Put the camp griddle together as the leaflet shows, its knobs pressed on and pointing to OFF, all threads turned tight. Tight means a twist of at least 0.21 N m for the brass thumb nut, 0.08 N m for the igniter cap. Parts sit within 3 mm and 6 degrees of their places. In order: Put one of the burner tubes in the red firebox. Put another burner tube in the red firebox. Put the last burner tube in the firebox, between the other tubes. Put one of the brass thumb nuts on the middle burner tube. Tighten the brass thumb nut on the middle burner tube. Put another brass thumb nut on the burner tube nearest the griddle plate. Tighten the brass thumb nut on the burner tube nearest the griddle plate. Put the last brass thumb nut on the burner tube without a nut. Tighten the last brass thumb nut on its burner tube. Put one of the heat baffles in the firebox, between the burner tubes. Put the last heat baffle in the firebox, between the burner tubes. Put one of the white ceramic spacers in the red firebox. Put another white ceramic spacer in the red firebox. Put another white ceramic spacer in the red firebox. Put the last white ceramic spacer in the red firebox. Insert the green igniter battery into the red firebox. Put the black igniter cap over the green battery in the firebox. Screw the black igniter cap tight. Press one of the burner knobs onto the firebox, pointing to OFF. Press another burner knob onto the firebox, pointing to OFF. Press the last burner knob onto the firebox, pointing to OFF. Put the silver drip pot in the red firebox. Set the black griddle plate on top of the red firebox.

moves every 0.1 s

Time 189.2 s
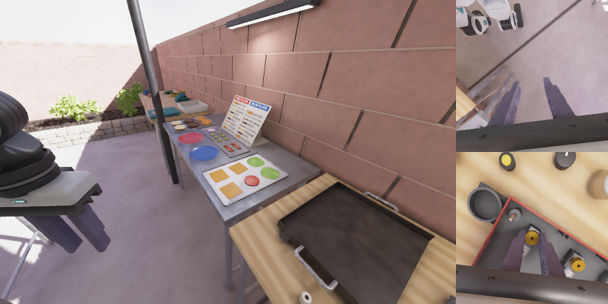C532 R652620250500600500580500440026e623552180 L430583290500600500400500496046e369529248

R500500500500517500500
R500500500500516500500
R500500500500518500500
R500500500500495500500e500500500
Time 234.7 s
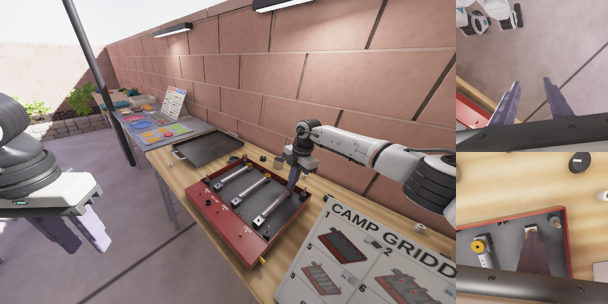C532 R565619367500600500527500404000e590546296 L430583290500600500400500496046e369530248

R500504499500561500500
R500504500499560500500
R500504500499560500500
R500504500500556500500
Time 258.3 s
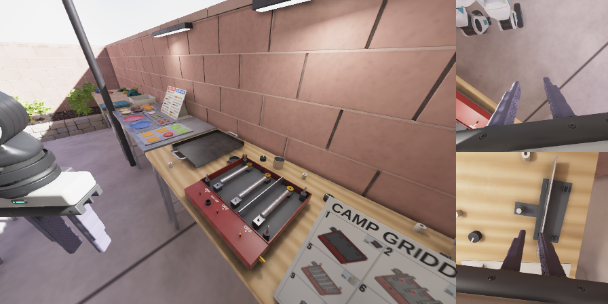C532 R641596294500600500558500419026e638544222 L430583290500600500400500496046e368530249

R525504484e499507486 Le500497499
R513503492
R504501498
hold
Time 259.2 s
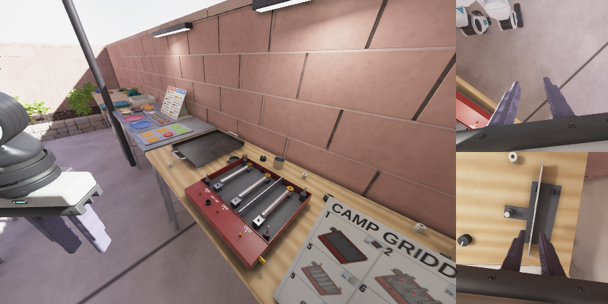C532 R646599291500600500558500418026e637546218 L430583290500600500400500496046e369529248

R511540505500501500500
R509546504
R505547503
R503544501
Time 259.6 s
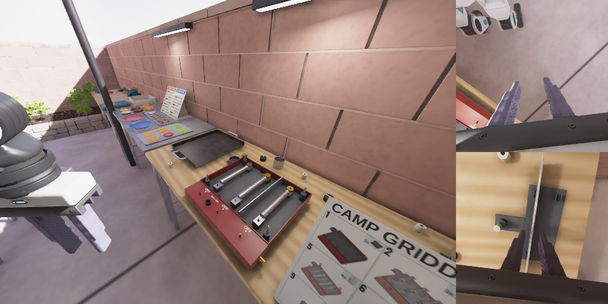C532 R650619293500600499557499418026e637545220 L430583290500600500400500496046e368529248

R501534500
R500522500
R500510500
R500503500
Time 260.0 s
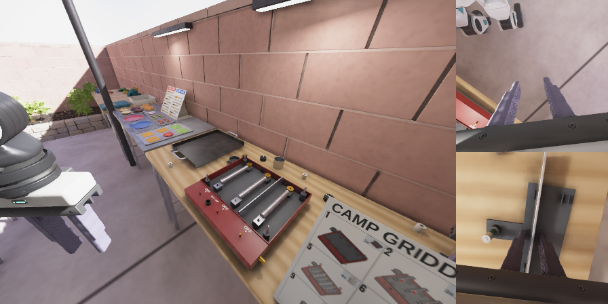C532 R650629293500600500557500418026e638545221 L430583290500600500400500496046e368529248

hold
R500500500500500500474
hold
hold
hold
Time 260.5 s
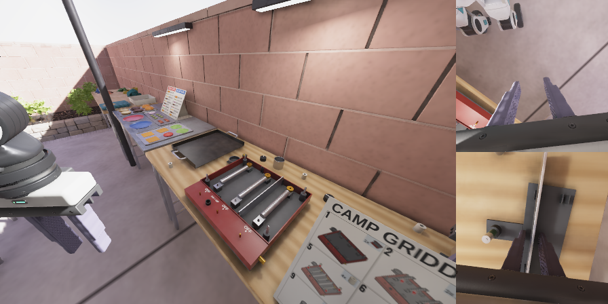C532 R650629293500600500557500418014e638545221 L430583290500600500400500496046e369529248

hold
hold
hold
hold
R500488500
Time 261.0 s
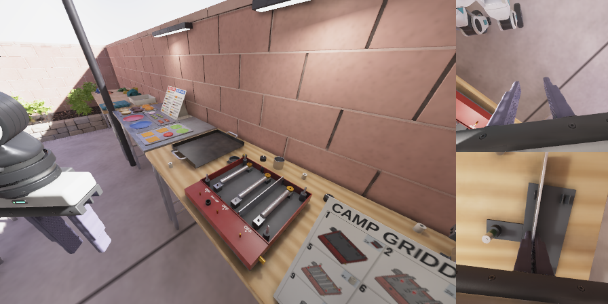C532 R650629293500600500557500418003e637545221 L430583290500600500400500496046e368529248

R499477499
R495475494500504500500e498504489
R490477487500510500500
R481475476500519500500
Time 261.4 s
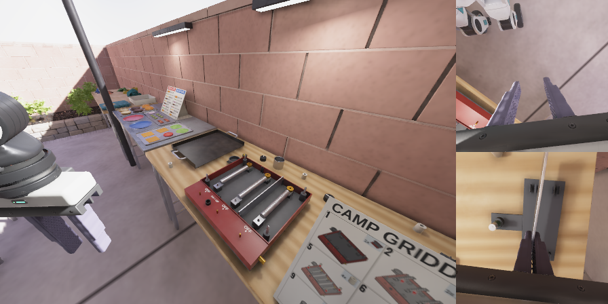C532 R647618289500600500548500412003e637546216 L430583290500600500400500496046e368529248

R474471466500526501500
R470468462500528501500
R471470464499528501500e490509466
R477477471499523501500e492506478
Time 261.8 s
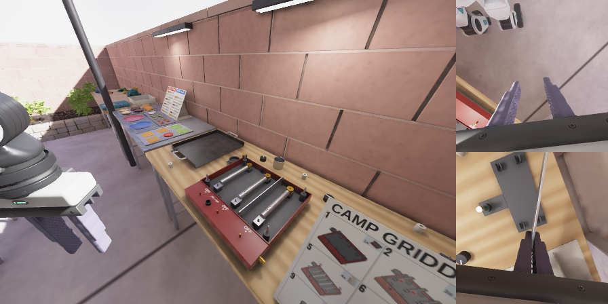C532 R635606274501600501508501400003e633550200 L430584290500600500400500496046e369530248

R484484480499515501500e494501483
R491492489499508501500e497499492
R497497497e500496500
Re500499500
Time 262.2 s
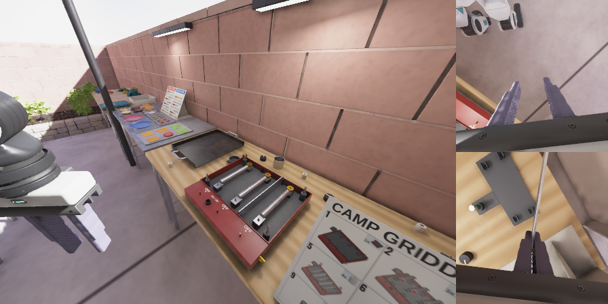C532 R632602269500600500498500400003e632548195 L430583290500600500400500496046e369529248

hold
hold
hold
B502500505
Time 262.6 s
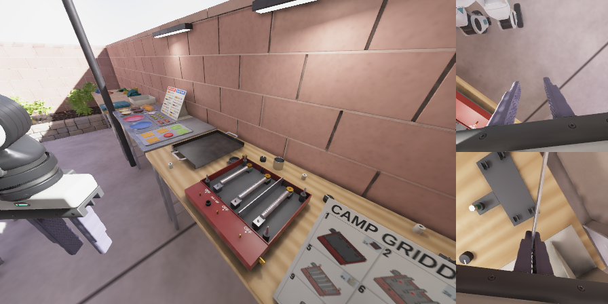C532 R632603269500600500498500400003e632550195 L430584290500600500400500496046e368530248

B506500515
B511500526
R499500502 B515501536
R499500502 L499500500 B519501545
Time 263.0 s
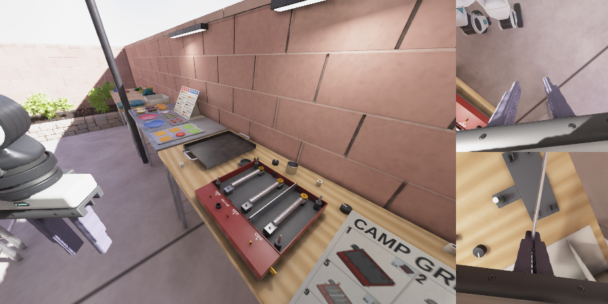C532 R632604270500600500498500400003e631550192 L430584290500600500400500496046e369530249

B522501553
B525501561
R500499501 B527502567
R499499501 L499501500 B529502572
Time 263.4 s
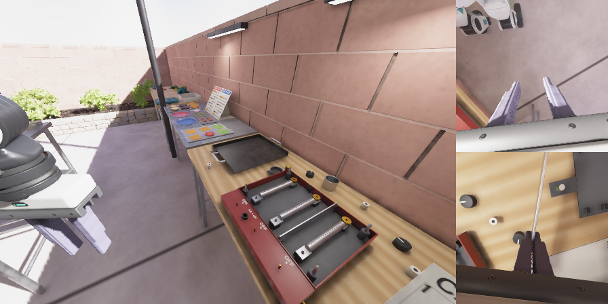C532 R632603270500600500498500400003e631550191 L429584290500600500400500496046e369530250

B531502575
B532502578
B532502579
B531502578
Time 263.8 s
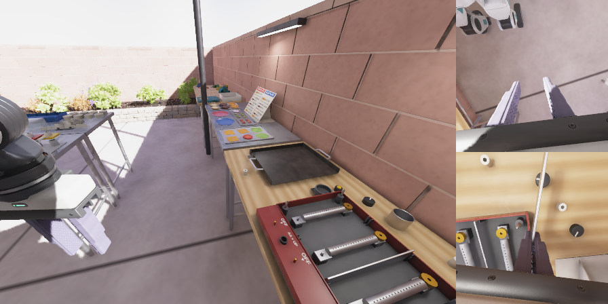C532 R632603270500600500498500400003e631550190 L429584289500600500400500496046e369530250

B530503575
B529503571
B527502566
B525501561
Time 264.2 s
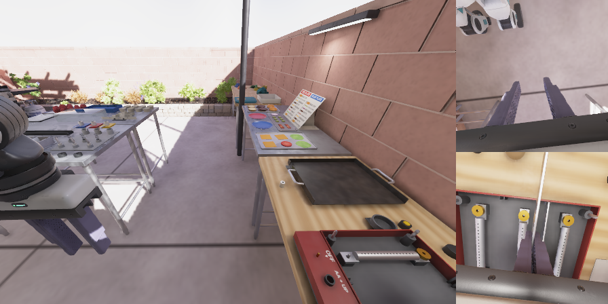C532 R632603270500600500498500400003e632550191 L429584289500600500400500496046e369530249

B522501553
B518501544
R500499499 L500500500 B514500535
B510500526
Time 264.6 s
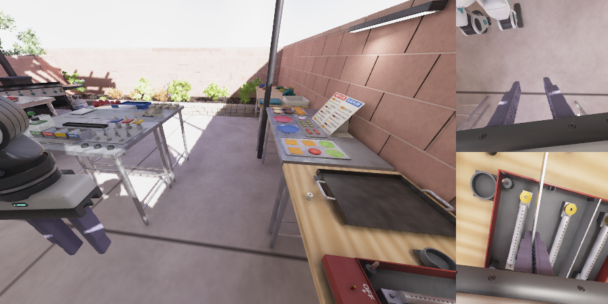C532 R632603270500600500498500400003e632550194 L430584290500600500400500496046e369530248

L501499500 B506500515
R501500498
hold
hold
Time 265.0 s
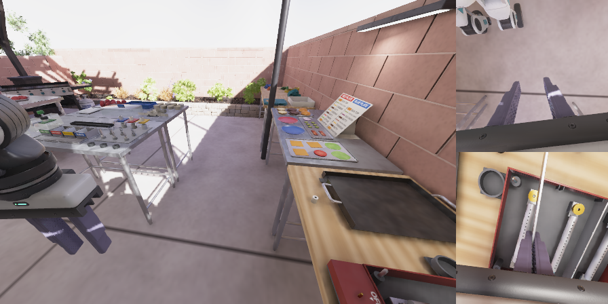C532 R632604269500600500498500400003e632550196 L430584290500600500400500496046e368530248

hold
hold
R496498496500502501500
R490499490500504502500e496496491
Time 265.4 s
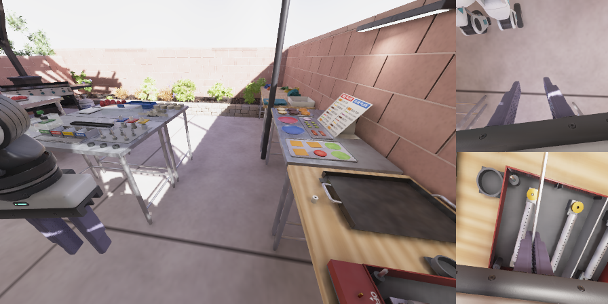C532 R631603268499600500496500400003e631550195 L430584290500600500400500496046e368530248

R483508483500507503500e491493479
R478518479500509504500
R483524484500507503500
R491524492500504502500
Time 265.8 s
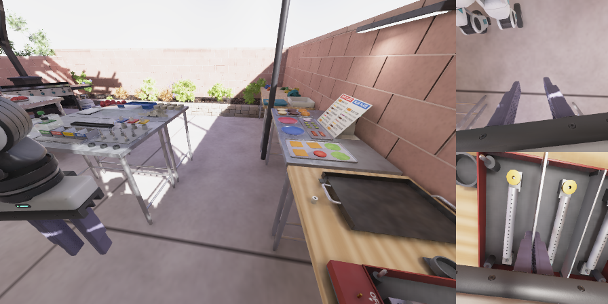C532 R624612261495600501485500401003e627549186 L430585290500600500400500496046e368530248

R497515498
hold
hold
R500499500
R500500500
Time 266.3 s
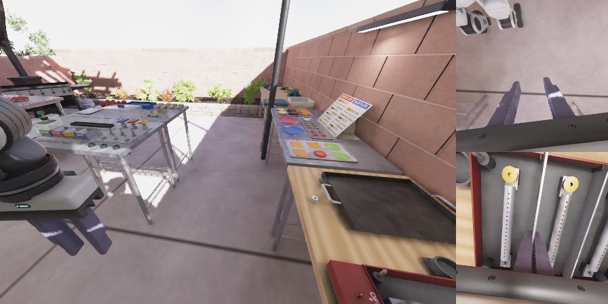C532 R623615261494600501484500401003e627549185 L430585290500600500400500496046e368530248

R500502500
R500504500
R500505500
R500505499
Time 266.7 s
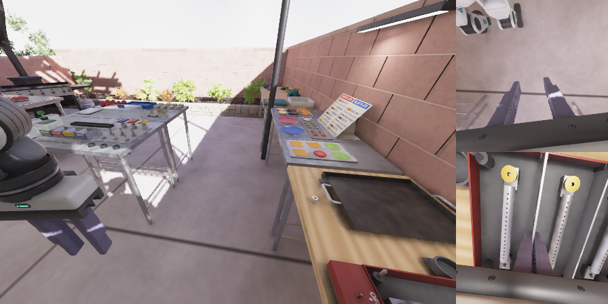C532 R623617261494600501484500401003e627549185 L430585290500600500400500496046e368530248

R501504499
R502503500
R502503500500500499500
R502504500500500498500
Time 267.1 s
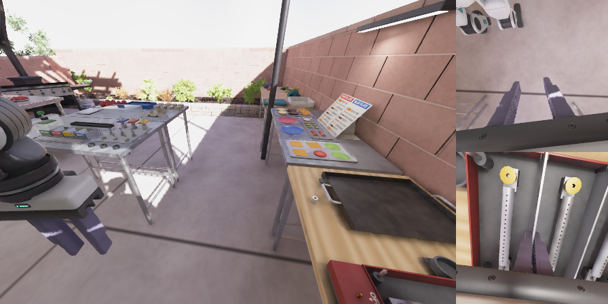C532 R624619261495600501485500401003e627549185 L430585290500600500400500496046e368530248

R501504500499500497500e501503500
R500504500499500497500
R500505500500500497500
R499505500500500498500
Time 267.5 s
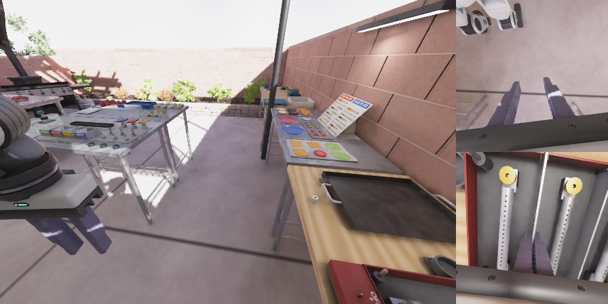C532 R624620261499600500485500401003e627549186 L430584290500600500400500496046e368530248

R499505500
R499505500
R500505500
R500505500
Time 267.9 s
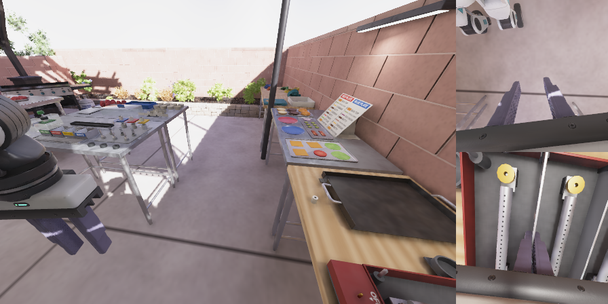C532 R624623261500600500484500401003e627548186 L430584290500600500400500496046e368530248

R500505500
R500505500
R500505500
R500504500
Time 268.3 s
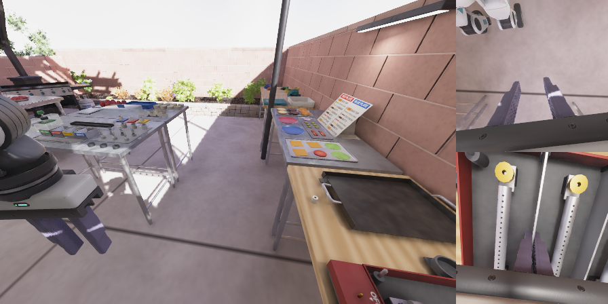C532 R624625260500600500485500401003e627548186 L430584290500600500400500496046e368530248

R500504500
R500505500
R500505500
R500505500
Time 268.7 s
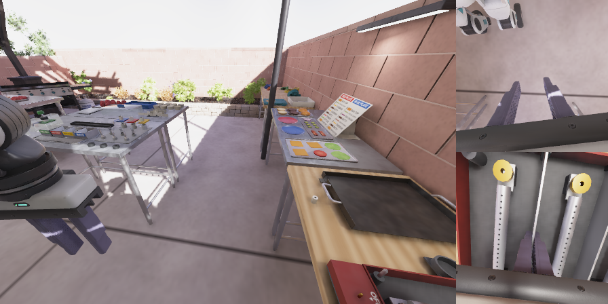C532 R624628261500600500485500401003e627548187 L430584290500600500400500496046e368530248

hold
R500500500
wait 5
R500500500500500500515
hold
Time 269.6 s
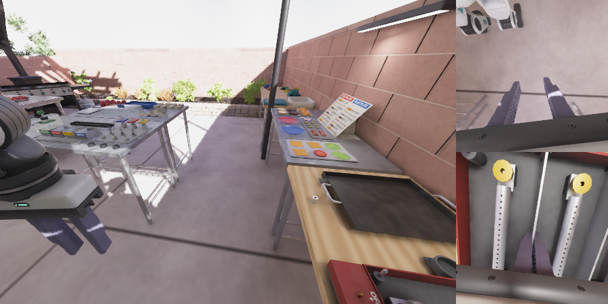C532 R624628261500600500485500401007e628548187 L430584290500600500400500496046e368530248

hold
hold
hold
R500491499
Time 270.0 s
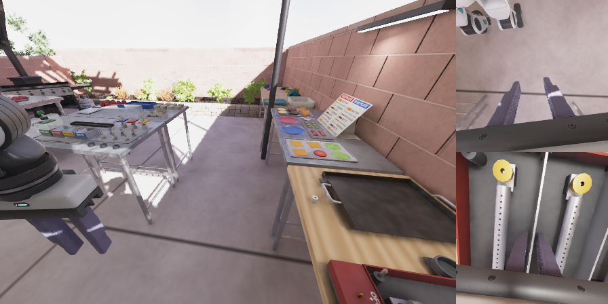C532 R624627260500600500485500401018e628548187 L430584290500600500400500496046e368530248

R500478499500500500524
R500473499
R502474498500499500500
R512481491500494500500e494502492
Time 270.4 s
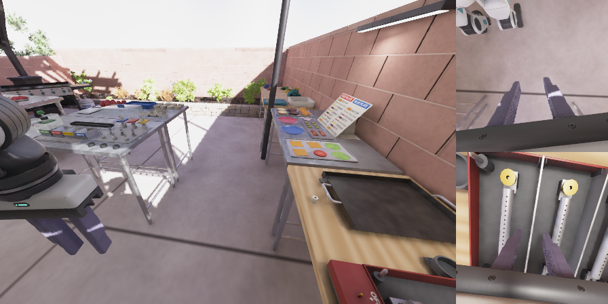C532 R625616259500600500486500401042e627547185 L430584290500600500400500496046e368530248

R525490481499488500500e489504482
R536497472500483500500e484501477
R544500466500479500500e483500478
R548501463500478500500e485498482
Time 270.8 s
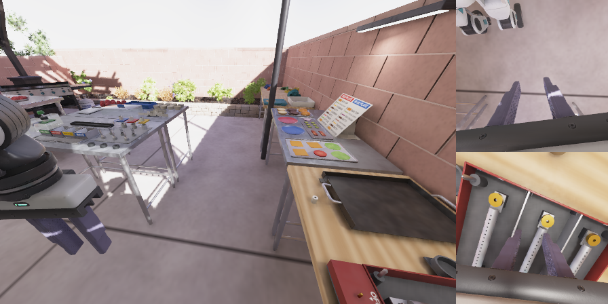C532 R642615247500600500513500401042e620548176 L430584290500600500400500496046e368530248

R548502463500477500500e488498486
R548502463500477499500e491499490
R548501462500477499500e495500495
R548501462500477499500e499499499
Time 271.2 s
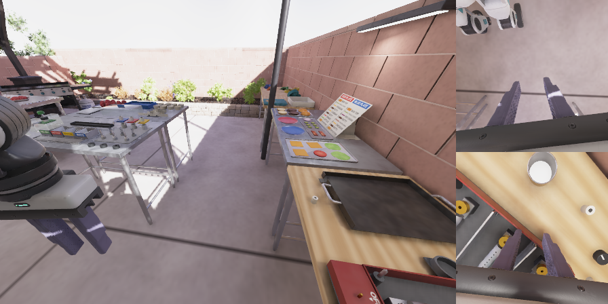C532 R663616230499600501546501411042e616548171 L430585290500600500400500496046e368530248

R548502463499477499500e503498503
R548502464499477499500e508498508
R547503465500477499500e510499511
R538506471500482499500e508501510
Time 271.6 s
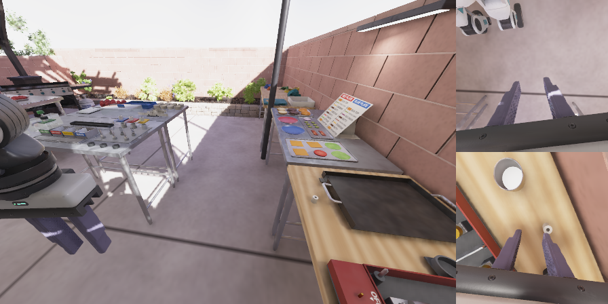C532 R683616214499600501572501431042e619547174 L430584290500600500400500496046e368530248

R527510480499487499500e507502510
R515508490499492499500
hold
R501501500
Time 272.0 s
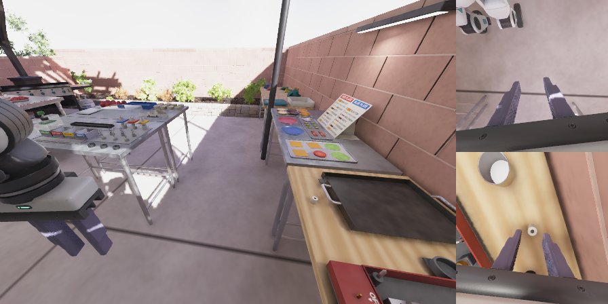C532 R688620211499600500579501438042e621549177 L430586290500600500400500496046e368530248

R500500500
Re499505498 Le501505501
R500506500
R500514499
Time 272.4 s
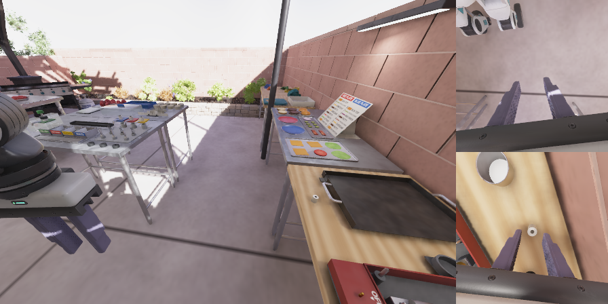C532 R688620210500600500578500438042e621548177 L430583290500600500400500496046e368530248

R500521499
R500524500
R500521501
R500516500
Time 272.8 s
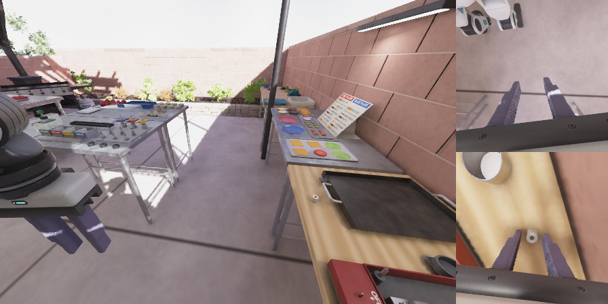C532 R688630210499600500578500438042e621552178 L430583290500600500400500496046e368530248

R500510500
hold
hold
R500500500500500499460
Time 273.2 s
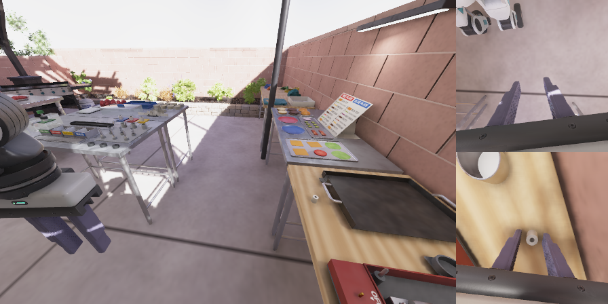C532 R688631210500600500578500438042e622552178 L430584290500600500400500496046e368530248

R500500500500500500460
R500500500500500500460
hold
R500500500500500500470
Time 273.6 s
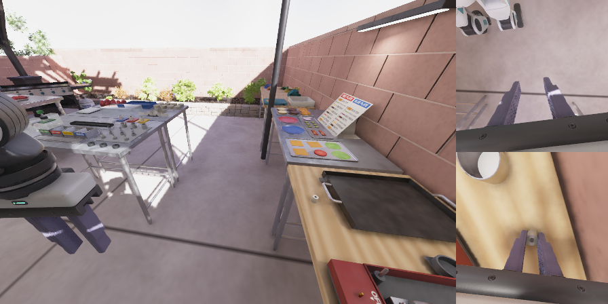C532 R688631210500600500578500438021e621552178 L430584290500600500400500496046e368530248

hold
hold
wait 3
R498492505e499501499
R495485512
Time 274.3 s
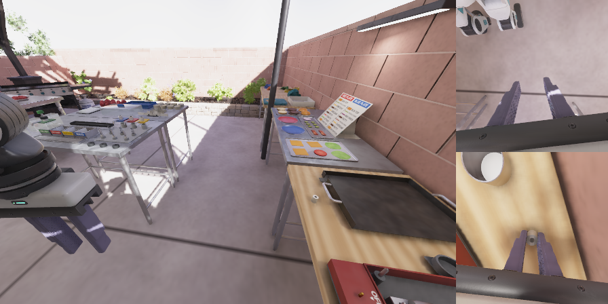C532 R687629212500600500579500438021e621552178 L430583290500600500400500496046e368530248

R490482527
R485481541
R481481549e508494510
R479482551e509498513
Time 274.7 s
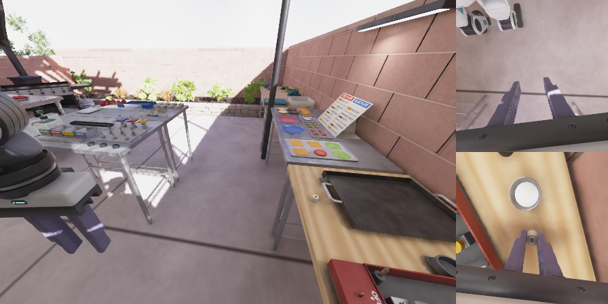C532 R681621230500600499579499438021e623549180 L430583290500600500400500496046e368530248

R479482551e510497515
R479482551501501501500e512496519
R478481550e513496522
R478480550e514495526
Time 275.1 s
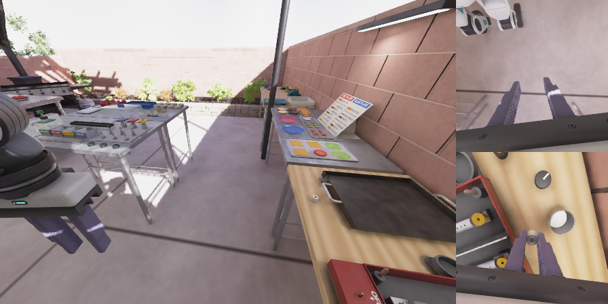C532 R671612252500600500578500437021e629548188 L430584290500600500400500496046e368529248

R479481550e514495529
R479481550500500500500e514495533
R480483549e513498537
R481486547
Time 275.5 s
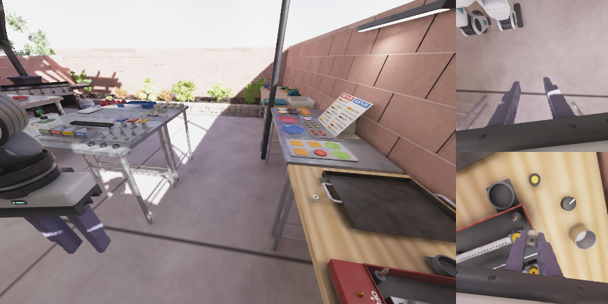C532 R662604274500600500578500437021e634546203 L430583290500600500400500496046e368530248

R486497535500501500500
R492507520
R497507509
hold
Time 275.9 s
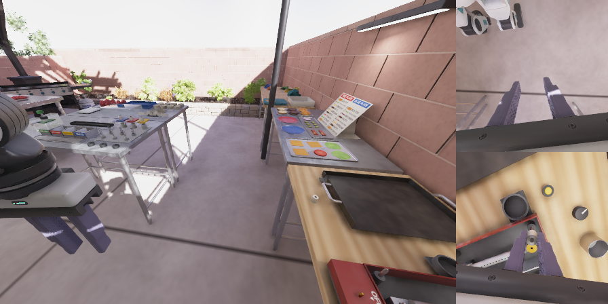C532 R658606282500600499577500437021e636545211 L430584290500600500400500496046e368530248

hold
hold
R500501500
R500503500
R500505500
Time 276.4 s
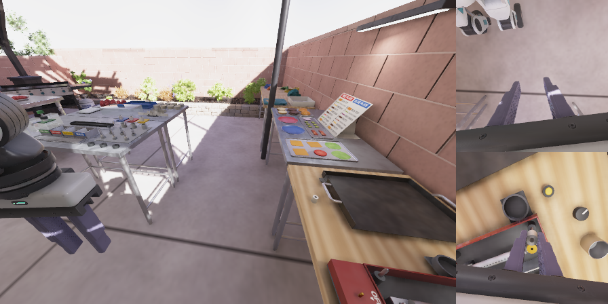C532 R659607282500600500577500437021e636545211 L430584290500600500400500496046e368530248

R500506500
R500506500
R500505500
R500505500
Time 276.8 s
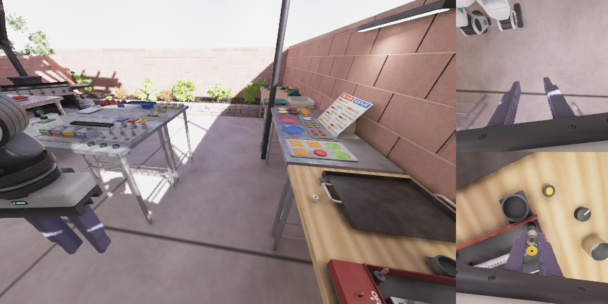C532 R658609282500600500577500437021e636545211 L430584290500600500400500496046e368530248

R500505500
R500505500
R500506500
R500506500
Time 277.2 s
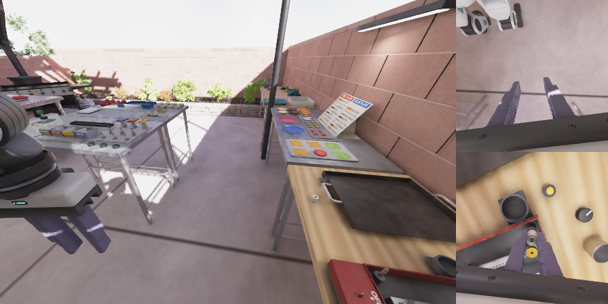C532 R658612282500600499577500437021e636545211 L430584290500600500400500496046e368530248

R500505500
R500505500
R500505500
R500505500
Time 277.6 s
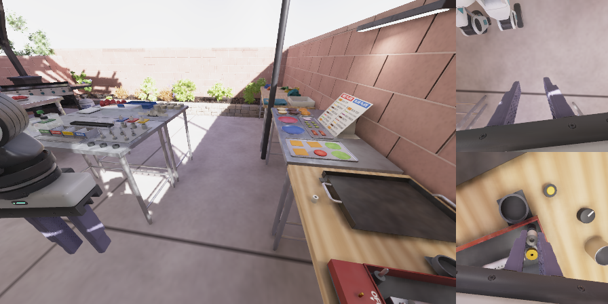C532 R659614282500600500577500437021e636545211 L430584290500600500400500496046e368530248

R500506500
R500506500
R500505500
R500505500
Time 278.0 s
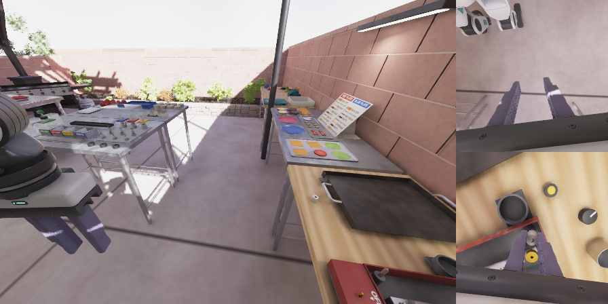C532 R659617282500600499577500437021e636545211 L430584290500600500400500496046e368530248

R500506500
R500504500
hold
hold
R500502500500500500514
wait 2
